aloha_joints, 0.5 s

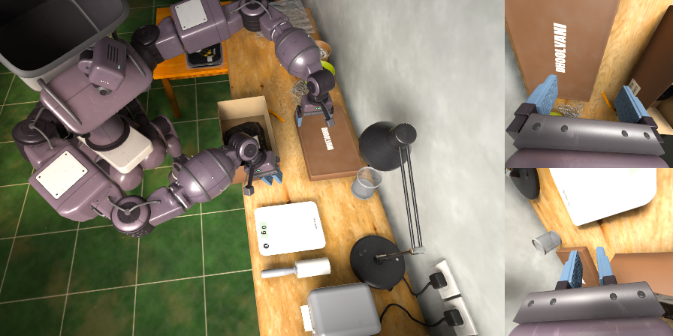R joints 128 30 -69 82 -126 76 -41, 831 152 154, 50 22 -84, -71 -45 -54, 25. L joints -42 129 80 78 104 -78 -24, 797 437 147, 0 -1 -100, -70 -72 1, 94. Torso joints 21. Camera 1105 -271 1047, -34 39 -86, 79 61 -3
[-0.730, 2.251, 1.402, 1.362, 1.818, -1.356, -0.421, 1.00, 2.227, 0.528, -1.207, 1.424, -2.204, 1.333, -0.709, 0.27, 0.021]

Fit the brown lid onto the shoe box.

[-0.924, 2.441, 1.415, 0.960, 1.891, -1.244, -0.668, 1.00, 2.200, 0.345, -1.235, 1.012, -2.238, 1.121, -0.839, 0.27, 0.021]
